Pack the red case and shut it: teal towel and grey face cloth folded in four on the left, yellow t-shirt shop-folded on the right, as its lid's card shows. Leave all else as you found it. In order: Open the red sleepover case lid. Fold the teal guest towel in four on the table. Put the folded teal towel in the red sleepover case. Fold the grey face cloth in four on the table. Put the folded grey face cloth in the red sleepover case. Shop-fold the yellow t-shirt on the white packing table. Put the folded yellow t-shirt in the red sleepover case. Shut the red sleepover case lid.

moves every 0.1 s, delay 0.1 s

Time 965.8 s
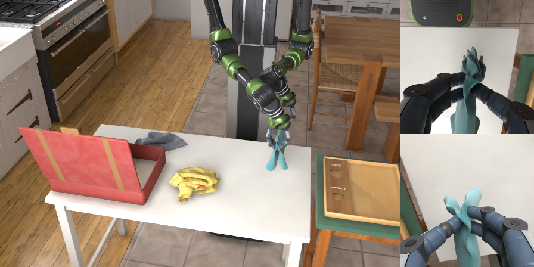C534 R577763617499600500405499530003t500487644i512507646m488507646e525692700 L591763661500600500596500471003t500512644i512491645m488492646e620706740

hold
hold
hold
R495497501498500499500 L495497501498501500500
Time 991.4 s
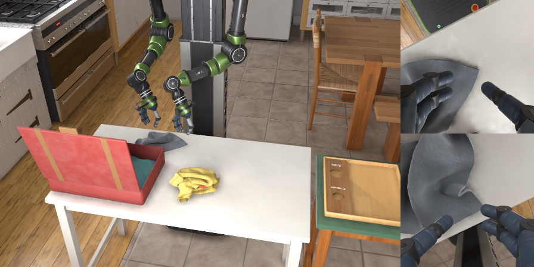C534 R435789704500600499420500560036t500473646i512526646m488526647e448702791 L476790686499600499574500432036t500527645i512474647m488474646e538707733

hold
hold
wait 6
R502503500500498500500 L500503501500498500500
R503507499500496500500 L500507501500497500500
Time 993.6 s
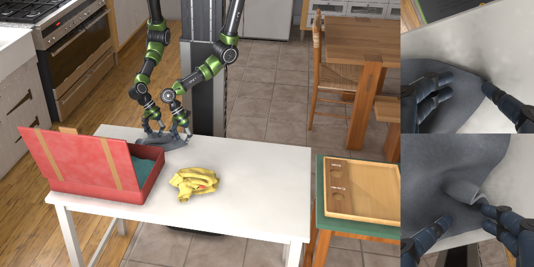C534 R438803703500600500408500540036t500473646i512526646m488526647e444705782 L473803687500600500582500443036t500527645i512474647m488474646e527706729

L500500501
hold
Rm500499500
L501501500
R501501501 L501502500
R501502501 L501503500
L501503501
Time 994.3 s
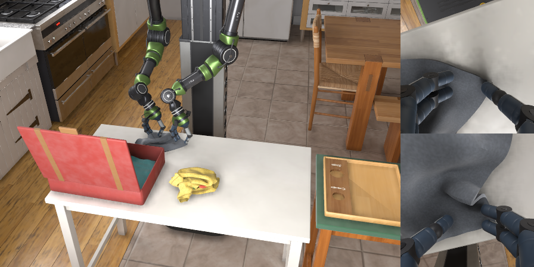C534 R438803703500600500408500540036t500473646i512526646m488526647e444705782 L473803687499600500582501443036t500527645i512474647m488474646e527706728

hold
Li500499500
hold
R500502501
Ri500500501
Lt500500501m500499501
hold
Li500499501
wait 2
Rt500505500i500495500m500495500 Lt500494499i500504500m500505500
hold
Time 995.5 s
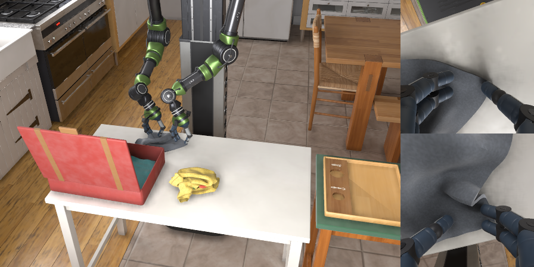C534 R438804703500600500408500540036t500473646i512526647m488526647e444705781 L473804687499600500582501443036t500527646i512474646m488474647e527706728

Rt500505500i500494500m500495500 Lt500494500m500505500
Rt500505500i500495500m500495500 Lt500495500i500504500m500505500
Rt500505500i500495500m500495500 Lt500495500i500504500m500505500
Rt500505500i500495500m500495500 Lt500495500i500504500m500505500
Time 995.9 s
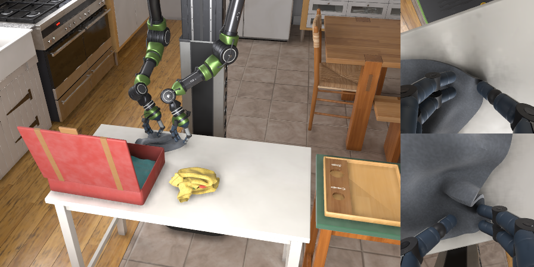C534 R438804703500600500408500540025t500478646i512520647m488521646e444705781 L472804687499600500582501443025t500521646i512477646m488479647e527706728

Rt500505500i500495500m500495500 Lt500495500i500504500m500505500
Rt500505500i500495500m500495500 Lt500495500i500504501m500505500
Rt500505500i500495500m500495500 Lt500495500m500505500
Rt500505500i500495500m500495500 Lt500495500i500504500m500505500
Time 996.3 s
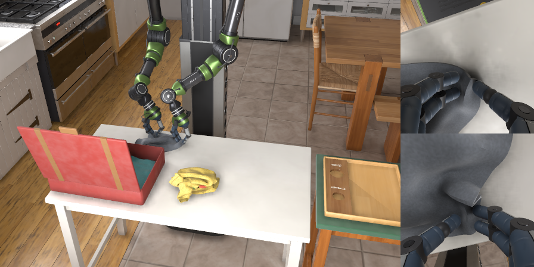C534 R438804703500600500408500540014t500484646i512515647m488515646e444705781 L473804687499600500582501443015t500515645i512482646m488484646e527706728

Rt500505500i500495500m500495500 Lt500495500i500505500m500505500
Rt500505500i500495500m500496500 Lt500495500i500505500m500505500
Rt500506500i500495500m500495500 Lt500495500i500505500m500505500
Rt500501499i500495500m500495500 Lt500494500i500505500m500506500
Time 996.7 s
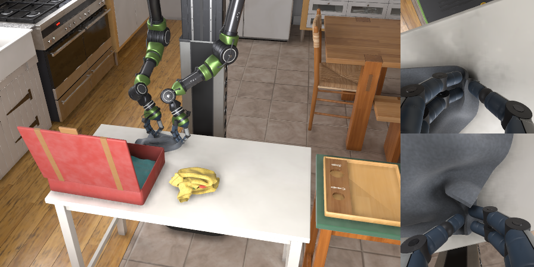C534 R438803703501600500408500540004t500488646i512509647m488510646e444705781 L472804687499600500582501443005t500509646i512486647m488488647e527706728

Ri500494500m500495500 L502503500t500494499i500505500m500502499
Ri500493499m500494500 Lt500498499i500506500
Ri500493499m500494499 L502503500t500492496i500506498m500507497
Rt500502499i500499499m500494499 Lt500481489i500515493m500517493
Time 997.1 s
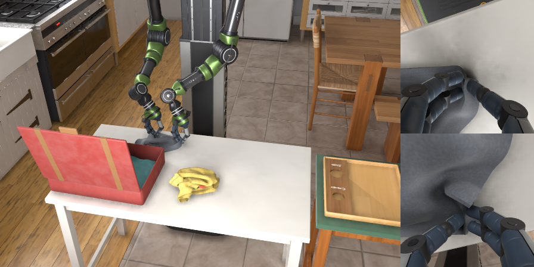C534 R438803703500600500408500540003t500486646i512506647m488506647e444705781 L472803687499600500582501443003t500508647i512486648m488489647e527706728

Rt500513495i500490496m500491496 L502502500t500471482i500522489m500524489
R502502500t500524488i500482490m500483491 Lt500469480i500524488m500526487
Rt500532481i500475486m500477486 Lt500470480
L502502501
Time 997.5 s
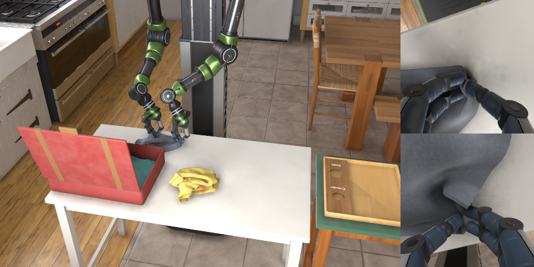C534 R438804703500600500408500540000t500487645i512503646m488504647e444705781 L472804687499600500582501443000t500505645i512489646m488490647e527706728

hold
L502503501
hold
R500502501 L502502501
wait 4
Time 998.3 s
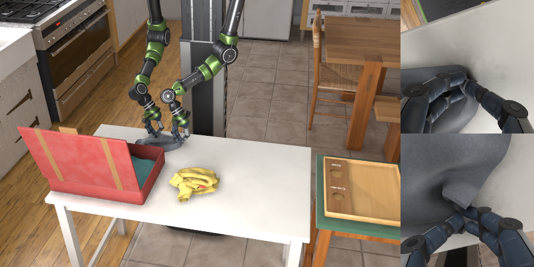C534 R438804703500600500408500540000t500487645i512503646m488504646e444705781 L472804687499600500582501443000t500505645i512489646m488490647e527706728

L502503501
hold
R501502501
L502502501
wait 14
R501498500499500500500 L503498501
R501493500 L503493501499500499500
R501485499498500501500 L505485501498499499500
R501477499498500501500 L505477500
R501470498497499501500 L507471501497498500500i500522489
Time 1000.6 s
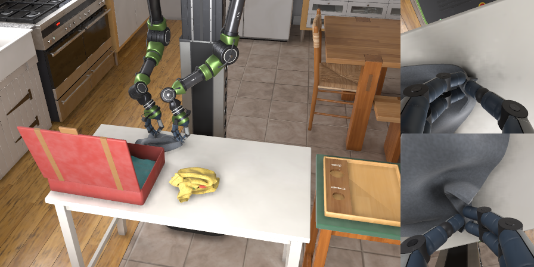C534 R438801703500600499408501540000t500487645i512503646m488504646e444705782 L473801687500600499582500443000t500505645i512490646m488490647e528706729

R502467499496499501500 L508467501496498501500
R502465498495499502500 L509466501495497501500
R503465497495499502500 L510466501495497501500
R504466497494499502500 L511466501495496501500
